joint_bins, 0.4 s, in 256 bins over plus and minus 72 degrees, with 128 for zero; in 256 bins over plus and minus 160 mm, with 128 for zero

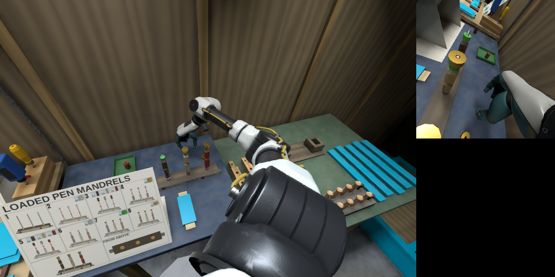R joints 11 54 74 84 -70 -50, 426 -515 920, -5 7 -100, 84 55 0, 27, tips 15 17 125, 15 74 125, 6 44 75, -10 40 66, -21 39 59. Torso joints 447. Base. Head -58 45. Camera 34 -76 1552, 38 -60 -71, -85 -53 0

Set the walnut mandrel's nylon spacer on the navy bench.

135 126 148 128 109 144 40 128 131 128 129 124 128 128 128 127 128 128 127 128 128 128 128 128 128 128 128 128
